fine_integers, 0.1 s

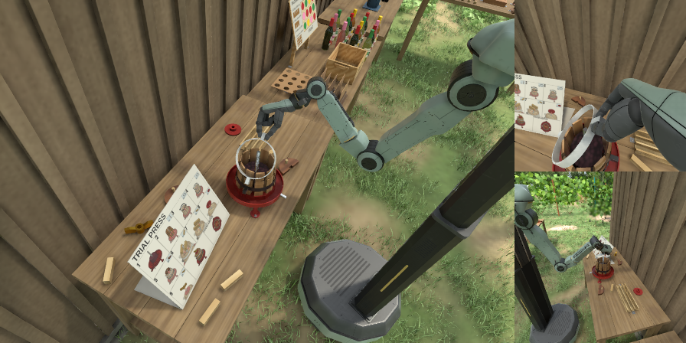R 560 309 326, -18 48 -86, 93 36 1, 0, tips 20 43 149, 22 71 150, 8 54 76, -14 52 68. Base. Camera -54 993 1158, 44 -48 -75, -67 -74 8
56020,30949,32586,-15019,-22021,-4267,0,2049,4317,14855,2153,7065,14982,806,5371,7597,-1351,5207,6768,0,0,0

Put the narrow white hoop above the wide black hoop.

56614,29255,30678,-15162,-21940,-4162,0,2284,5841,14339,2347,5613,14469,801,5378,7609,-1350,5216,6770,-4,0,-1
